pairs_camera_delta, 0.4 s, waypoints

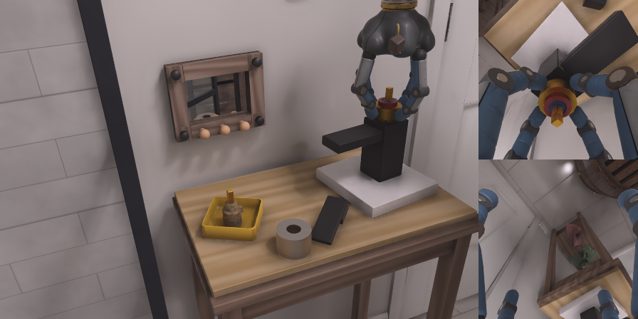R 632 -114 808, 7 88 46, -88 27 -39, 195, tips 0 -110 179, 109 0 179, 0 109 179, -109 0 179. L 287 -104 789, 6 88 47, -89 26 -37, 52, tips 0 35 178, 35 1 179, 0 -36 179, -36 0 179. Base. Camera 485, -7 -88 -46

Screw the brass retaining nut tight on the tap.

R: position x=+0 y=+0 z=+0 middle middle_x=+0 middle_y=+0 middle_z=+0 | L: position x=+1 y=-1 z=+0 rotation rx=-3.1 ry=-43.5 rz=-23.2 grip=+6 thumb thumb_x=+0 thumb_y=+4 thumb_z=+0 index index_x=+5 index_y=-1 index_z=+0 middle middle_x=+0 middle_y=-2 middle_z=+0 ring ring_x=-2 ring_y=+1 ring_z=+0 | base forward=+0 left=+0 turn_left=+0.0
